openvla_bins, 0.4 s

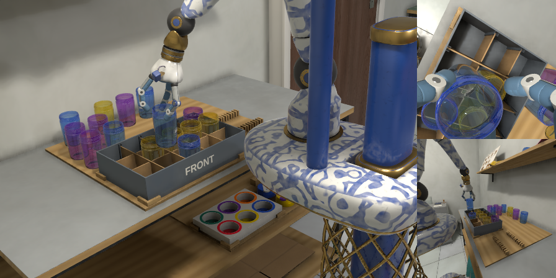R -142 -82 1479, -28 90 34, -67 -44 60, 62, tips 0 -43 147, 25 14 144, -38 24 147. Base. Camera 803, -5 -90 -43

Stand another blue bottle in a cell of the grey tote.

131 153 139 127 129 126 84 128 128 128 128 128 128 128 128 128 128 128 128
